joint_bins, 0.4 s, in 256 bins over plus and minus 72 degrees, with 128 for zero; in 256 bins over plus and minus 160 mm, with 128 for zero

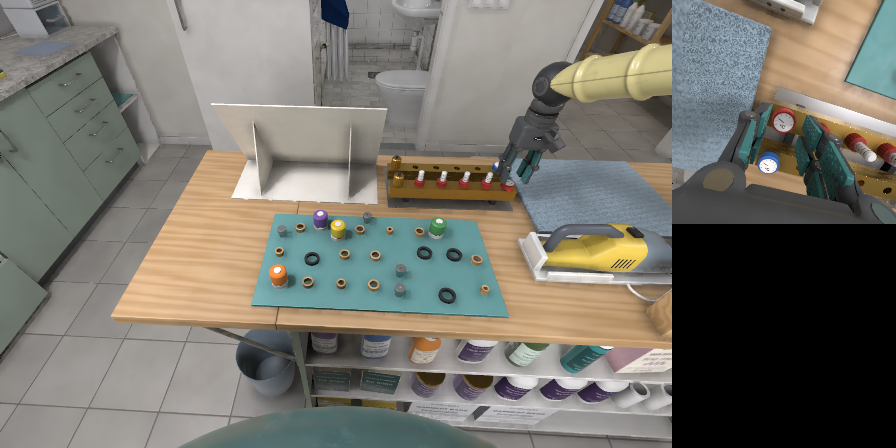R joints 131 46 24 86 -56 -63 19, 803 -498 104, 0 0 -100, 6 100 0, 43. Torso joints 652. Base. Camera 131 -4 622, 70 -3 -72, -4 -100 0

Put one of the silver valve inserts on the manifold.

136 125 129 134 130 125 135 84 128 128 128 128
